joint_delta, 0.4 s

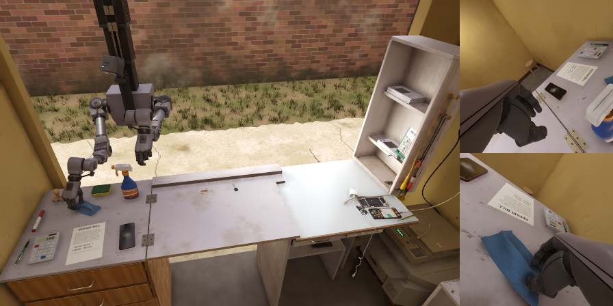R joints 54 -10 61 -19 -82 17, 720 -202 35, -4 -2 -100, 97 -23 -4, 21, tips 15 30 124, 22 66 125, 5 67 125, -11 40 65, -27 38 59. L joints 78 -10 63 -4 -105 1, 700 174 284, 0 0 -100, -99 10 0, 26, tips 15 -26 125, 22 -67 126, 5 -67 125, -11 -40 66, -27 -37 59. Torso joints 420. Base. Camera 1832 484 1086, -82 9 -57, 11 99 0

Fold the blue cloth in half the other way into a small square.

R511500505501484497502t500497500i500501500m500499500r500500501l500500501 L500500500500500500501t499499500i500500500m500500500r500500499l500500500 B500500500
